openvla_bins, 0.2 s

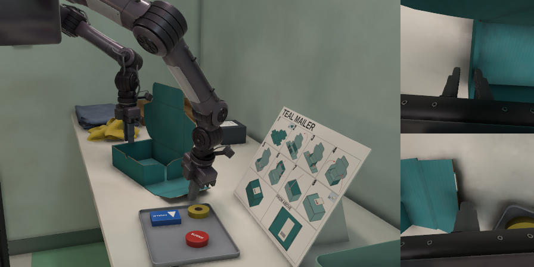R -23 180 1262, -20 83 52, 53 54 -65, 0. L -256 19 1563, -1 96 27, 55 23 -80, 24. Base. Camera 535, 1 -96 -27

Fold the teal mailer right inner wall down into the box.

122 117 134 141 126 137 0 128 128 128 128 128 128 55 128 128 128
